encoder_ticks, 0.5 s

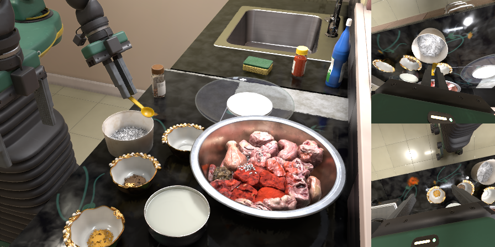R joints 25 23 5 92 -2 65 -19, 481 -362 252, 0 0 -100, 0 100 0, 110. L joints 4 29 39 122 -87 20 80, 506 -32 160, 50 -19 -85, 43 90 4, 11. Torso joints 760. Base. Camera 903 -746 640, -26 77 -59, 95 32 -1
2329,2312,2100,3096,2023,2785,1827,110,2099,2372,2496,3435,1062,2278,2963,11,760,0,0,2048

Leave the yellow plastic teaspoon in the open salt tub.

2329,2313,2100,3097,2023,2783,1826,110,2129,2446,2532,3431,1230,2300,2745,8,760,0,0,2048
